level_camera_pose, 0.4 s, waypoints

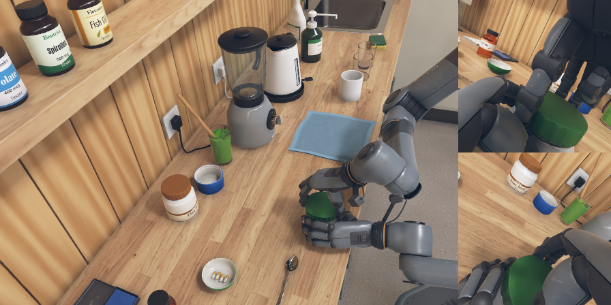R 151 729 609, -1 100 1, -79 -1 62, 78, tips 16 -1 124, 28 92 125, 6 94 125, -13 42 57. L 151 772 610, -47 39 79, 88 15 45, 86, tips 18 10 122, 28 -93 125, 6 -93 126, -17 -91 121. Camera 1721, -7 65 76, 99 11 0
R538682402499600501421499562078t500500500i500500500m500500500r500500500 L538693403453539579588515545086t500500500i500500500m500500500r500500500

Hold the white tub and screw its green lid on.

R538683402500600500421500562081t500498500i500501500m500501500r500499500 L537693402453539579588514545072t501457502i498524500m500527495r500507500
